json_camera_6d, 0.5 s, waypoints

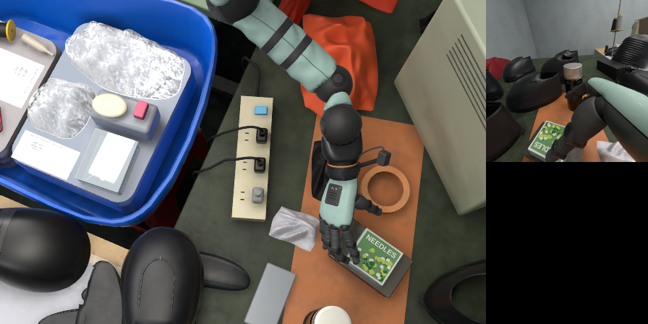R 240 145 1226, 52 60 60, -53 78 -32, 96, tips 15 -12 123, 25 101 126, 5 107 125, -16 107 122, -39 101 104. Base. Camera 1380, 1 -27 -96
{"arm": {"position": [0.240, 0.145, 1.226], "rotation": [0.667, 0.153, -0.729, -0.533, 0.782, -0.324], "gripper": 0.096, "thumb": [0.015, -0.012, 0.123], "index": [0.025, 0.101, 0.126], "middle": [0.005, 0.107, 0.125], "ring": [-0.016, 0.107, 0.122], "little": [-0.039, 0.101, 0.104]}, "base": [0.000, 0.000, 0.000]}

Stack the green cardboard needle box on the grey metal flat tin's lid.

{"arm": {"position": [0.234, 0.139, 1.218], "rotation": [0.656, 0.151, -0.740, -0.536, 0.783, -0.315], "gripper": 0.096, "thumb": [0.016, -0.012, 0.123], "index": [0.026, 0.105, 0.124], "middle": [0.005, 0.107, 0.125], "ring": [-0.017, 0.106, 0.122], "little": [-0.039, 0.101, 0.104]}, "base": [0.000, 0.000, 0.000]}
